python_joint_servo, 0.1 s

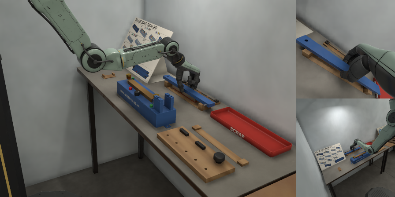R joints 10 24 74 4 -61 -6, 738 -89 44, 0 0 -100, 100 -9 0, 28, tips 19 34 148, 30 81 150, 8 81 150, -14 49 72. Torso joints 686. Base. Camera -225 -1154 671, 51 74 -43, 83 -56 2
arm.servo_j([0.182, 0.416, 1.292, 0.069, -1.062, -0.109])
arm.gripper.move(0.028)
arm.move_thumb(0.019, 0.034, 0.148)
arm.move_index(0.030, 0.081, 0.150)
arm.move_middle(0.008, 0.081, 0.150)
arm.move_ring(-0.014, 0.049, 0.072)
torso.move(0.686)
base.move(0.000, 0.000, 0.000)

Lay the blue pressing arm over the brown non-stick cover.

arm.servo_j([0.182, 0.416, 1.295, 0.066, -1.066, -0.107])
arm.gripper.move(0.013)
arm.move_thumb(0.023, 0.069, 0.135)
arm.move_index(0.028, 0.063, 0.144)
arm.move_middle(0.007, 0.063, 0.142)
arm.move_ring(-0.014, 0.050, 0.070)
